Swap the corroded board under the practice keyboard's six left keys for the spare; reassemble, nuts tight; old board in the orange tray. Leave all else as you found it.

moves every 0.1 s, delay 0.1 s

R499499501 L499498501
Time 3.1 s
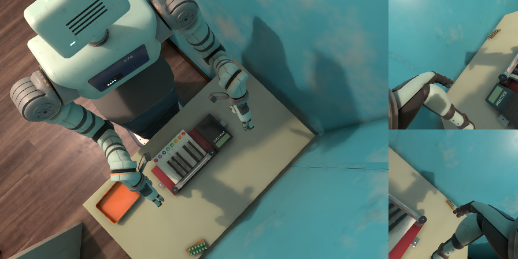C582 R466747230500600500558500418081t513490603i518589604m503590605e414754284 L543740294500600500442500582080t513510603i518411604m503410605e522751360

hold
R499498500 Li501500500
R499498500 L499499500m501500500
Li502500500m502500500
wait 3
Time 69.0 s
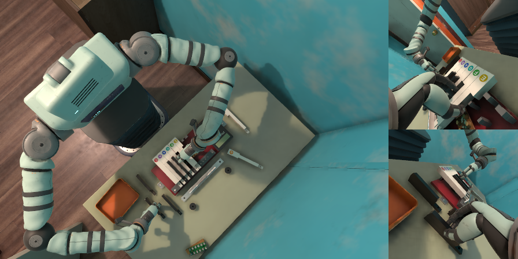C582 R460794206504600504571495570006t513529604i520547605m505547606e374730195 L493788263492599493571511570028t512482604i520440605m505441605e532741351

Lt501494499i500503499m500501500
Lt501489498i500505499m500504499
Lt501483495i499508498m500507497
Rt501516494
Lt501485496m499507498
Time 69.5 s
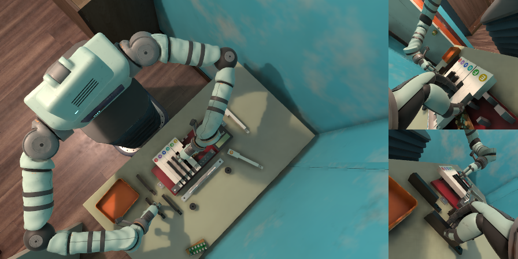C582 R460794206504600504571495570006t513529604i520547605m505547606e374730195 L493789263492599493571510570021t512477604i519444605m505444605e532741351

hold
hold
hold
Lm500506498
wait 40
L499495500
Rt500516494m500493497 L499491500
L500484501
L501478502e503486500
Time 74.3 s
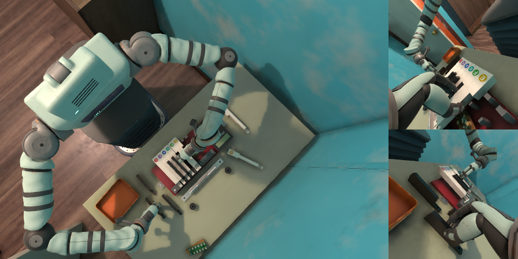C582 R460794206503600504571495570006t513529604i520547605m505547606e374730195 L493787263492599493571510570021t512478604i519444605m505444605e532740351

L506479506e503485504
L513484511
L522488517
L530492523
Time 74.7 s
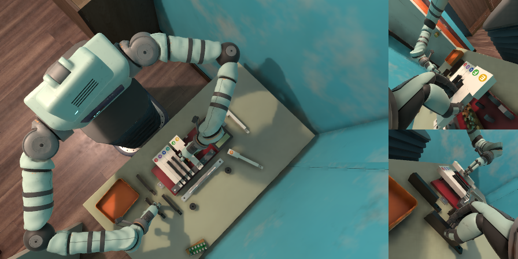C582 R460794206504600504571495570006t512529604i520547605m506547606e374730195 L497779266492599493571510570021t512477604i519444605m505444605e533733357

L535495527
L538497529
L538500529
L535502527
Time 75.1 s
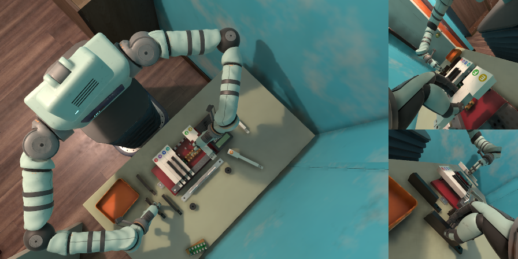C582 R460794206504600504571495570006t512529604i520547605m506547606e374730195 L513777278492599492571511570021t512477604i519444605m505444605e532730369

L529505523
L524508518
L517512513
L511516509
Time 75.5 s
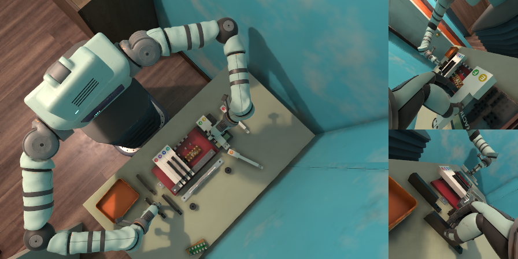C582 R460794206504600504571495570006t512529604i520547605m506547606e374730195 L526781287492599492571511570021t512477604i519444605m505444605e530731375

L505515505
L501512502
L499507501
hold
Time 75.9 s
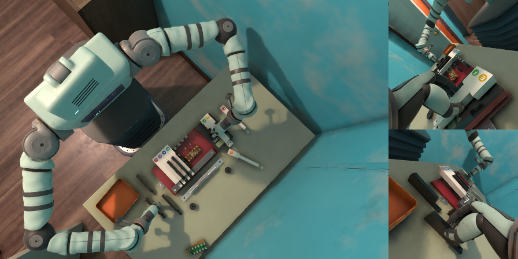C582 R460794206503600504571495570006t512529604i520547605m506547606e374730195 L528787289492599493571511570021t512477604i519444605m505444605e530733375

hold
hold
Rt501511496i499494498m499495498
Rt500503499i500499499m500499499
Rt500499500i500501500m500501500
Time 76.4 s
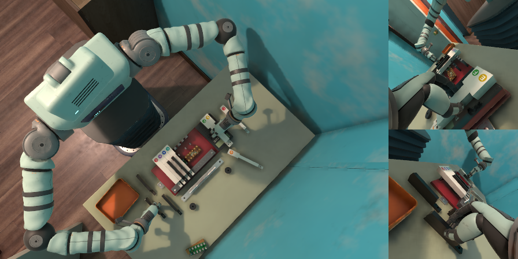C582 R460794206503600504571495570007t512528604i520548605m506548606e374730195 L528788289492599493571510570021t512477604i519444605m505444605e530733375

Rt500499500i500502500m500502500
Rt500498500i500502500m500502500
Rt500498500i500503500m500503500
Rt500494500i500507500m500508500
Rt500494500i500508500m500508500
hold
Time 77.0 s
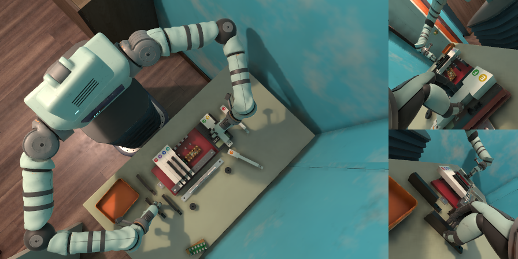C582 R460794206503600504571495570015t512525605i520552605m506552606e374730195 L528788289492599493571510570021t512477604i519444605m505444605e530733375

hold
hold
hold
R499496500500501500500m499500499
R499486501500503500500
